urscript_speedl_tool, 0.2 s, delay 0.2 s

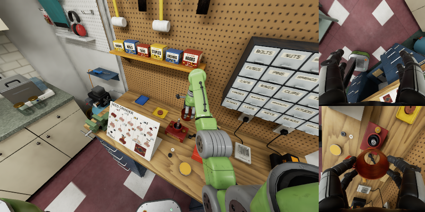R 185 523 473, 0 100 0, 13 0 99, 69, tips 18 -42 146, 18 43 146, -18 43 146, -18 -43 146. L -677 546 -2, 0 100 0, -25 0 97, 126, tips 18 74 147, 18 -74 147, -18 -74 147, -18 74 147. Base. Head -6 44. Camera 803, 0 70 71, 100 0 0

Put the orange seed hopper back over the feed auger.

speedl(in_tool([0.074, 0.000, 0.056, 0.02, 0.02, 0.76]), a=5) # right
rq_move(145) # right
set_thumb([0.000, 0.000, 0.000]) # right
set_index([0.000, 0.000, 0.000]) # right
set_middle([0.000, 0.000, 0.000]) # right
set_ring([0.000, 0.000, 0.000]) # right
speedl(in_tool([0.000, 0.000, 0.000, 0.00, 0.00, 0.00]), a=5) # left
rq_move(0) # left
set_thumb([0.000, 0.000, 0.000]) # left
set_index([0.000, 0.000, 0.000]) # left
set_middle([0.000, 0.000, 0.000]) # left
set_ring([0.000, 0.000, 0.000]) # left
set_base([0.000, 0.000, 0.00])
set_head([0.00, 0.00])
